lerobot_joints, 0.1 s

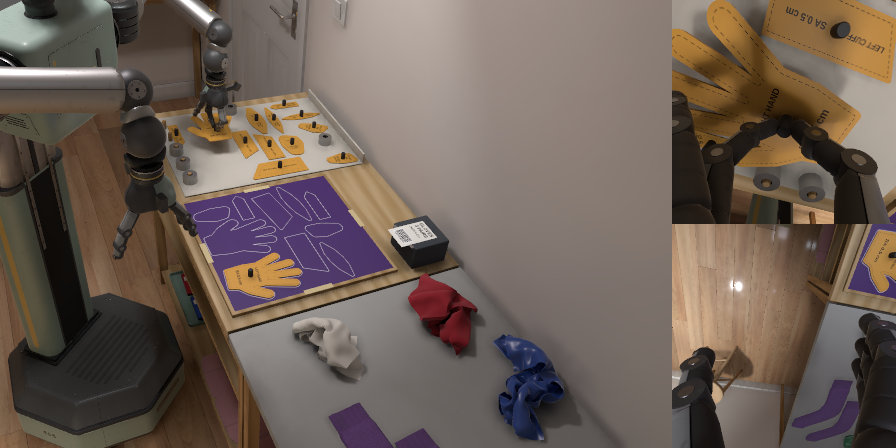R joints 138 47 -130 110 -78 28 85, 489 -301 340, -1 0 -100, 50 87 0, 126, tips 0 -75 145, 23 74 147, 0 74 147, -23 74 147. L joints 85 113 -112 127 -70 -15 -109, 202 510 80, -4 2 -100, 86 -51 -4, 8, tips 0 14 144, 23 -89 140, 0 -11 146, -23 -89 140. Torso joints 789. Base. Camera 1064 -1122 1197, -19 75 -63, 94 32 10
{"right_j1.pos": 137.8, "right_j2.pos": 46.8, "right_j3.pos": -129.8, "right_j4.pos": 109.7, "right_j5.pos": -77.9, "right_j6.pos": 28.5, "right_j7.pos": 84.6, "right_grip.pos": 100, "right_thumb_x.pos": 0.0, "right_thumb_y.pos": -75.3, "right_thumb_z.pos": 145.1, "right_index_x.pos": 23.0, "right_index_y.pos": 73.6, "right_index_z.pos": 146.7, "right_middle_x.pos": 0.0, "right_middle_y.pos": 73.6, "right_middle_z.pos": 146.7, "right_ring_x.pos": -23.0, "right_ring_y.pos": 73.6, "right_ring_z.pos": 146.7, "left_j1.pos": 85.5, "left_j2.pos": 112.9, "left_j3.pos": -111.9, "left_j4.pos": 127.0, "left_j5.pos": -69.9, "left_j6.pos": -14.7, "left_j7.pos": -109.4, "left_grip.pos": 6, "left_thumb_x.pos": 0.0, "left_thumb_y.pos": 14.4, "left_thumb_z.pos": 144.1, "left_index_x.pos": 23.0, "left_index_y.pos": -88.7, "left_index_z.pos": 140.3, "left_middle_x.pos": 0.0, "left_middle_y.pos": -11.4, "left_middle_z.pos": 146.2, "left_ring_x.pos": -23.0, "left_ring_y.pos": -88.7, "left_ring_z.pos": 140.3, "t1.pos": 788.6, "forward.pos": 0.0, "left.pos": 0.0, "turn_left.pos": 0.0}

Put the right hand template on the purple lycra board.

{"right_j1.pos": 137.8, "right_j2.pos": 46.8, "right_j3.pos": -129.9, "right_j4.pos": 109.7, "right_j5.pos": -77.9, "right_j6.pos": 28.5, "right_j7.pos": 84.6, "right_grip.pos": 100, "right_thumb_x.pos": 0.0, "right_thumb_y.pos": -75.3, "right_thumb_z.pos": 145.1, "right_index_x.pos": 23.0, "right_index_y.pos": 73.6, "right_index_z.pos": 146.8, "right_middle_x.pos": 0.0, "right_middle_y.pos": 73.6, "right_middle_z.pos": 146.8, "right_ring_x.pos": -23.0, "right_ring_y.pos": 73.6, "right_ring_z.pos": 146.8, "left_j1.pos": 85.0, "left_j2.pos": 102.6, "left_j3.pos": -110.7, "left_j4.pos": 129.7, "left_j5.pos": -71.5, "left_j6.pos": -15.7, "left_j7.pos": -104.7, "left_grip.pos": 0, "left_thumb_x.pos": 0.0, "left_thumb_y.pos": 3.2, "left_thumb_z.pos": 139.5, "left_index_x.pos": 23.0, "left_index_y.pos": -89.0, "left_index_z.pos": 140.3, "left_middle_x.pos": 0.0, "left_middle_y.pos": 6.6, "left_middle_z.pos": 138.0, "left_ring_x.pos": -23.0, "left_ring_y.pos": -88.9, "left_ring_z.pos": 140.3, "t1.pos": 788.6, "forward.pos": 0.0, "left.pos": -0.1, "turn_left.pos": 0.0}
